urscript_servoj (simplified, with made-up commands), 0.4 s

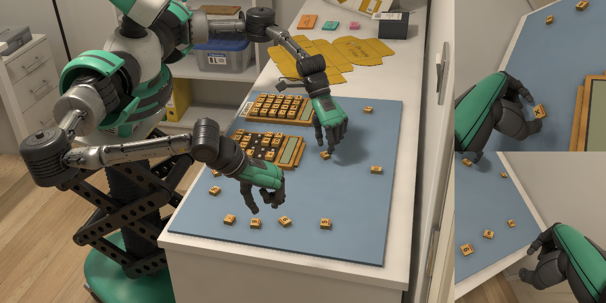R joints 116 82 -93 94 107 -64 -24, 550 -396 152, 1 0 -100, 83 55 1, 15, tips 14 26 125, 15 68 125, 7 44 74, -10 40 66, -21 39 59. L joints 98 32 -89 87 80 -51 8, 607 7 46, -1 0 -100, -66 75 0, 19, tips 15 -23 124, 15 -71 125, 7 -44 74, -10 -40 66, -21 -39 60. Torso joints 155. Base. Camera 803 -1206 844, -31 78 -55, 95 31 -9
right: servoj([2.0227, 1.4385, -1.6220, 1.6485, 1.8596, -1.1110, -0.4141])
right: rq_move(216)
right: set_thumb([0.014, 0.026, 0.125])
right: set_index([0.015, 0.068, 0.125])
right: set_middle([0.007, 0.044, 0.074])
right: set_ring([-0.010, 0.040, 0.066])
right: set_little([-0.021, 0.039, 0.059])
left: servoj([1.7125, 0.5551, -1.5495, 1.5247, 1.4020, -0.8952, 0.1479])
left: rq_move(204)
left: set_thumb([0.015, -0.023, 0.124])
left: set_index([0.015, -0.071, 0.125])
left: set_middle([0.007, -0.044, 0.074])
left: set_ring([-0.010, -0.040, 0.066])
left: set_little([-0.021, -0.039, 0.060])
set_torso([0.155])
set_base([0.000, 0.000, 0.0000])

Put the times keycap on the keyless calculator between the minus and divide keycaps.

right: set_thumb([0.015, 0.027, 0.125])
right: set_index([0.015, 0.068, 0.126])
right: set_middle([0.006, 0.044, 0.074])
right: set_ring([-0.010, 0.040, 0.065])
right: set_little([-0.021, 0.039, 0.060])
left: servoj([1.6875, 0.5488, -1.5596, 1.5168, 1.3819, -0.8780, 0.1400])
left: rq_move(203)
left: set_thumb([0.015, -0.022, 0.124])
left: set_middle([0.006, -0.044, 0.073])
left: set_little([-0.021, -0.039, 0.059])
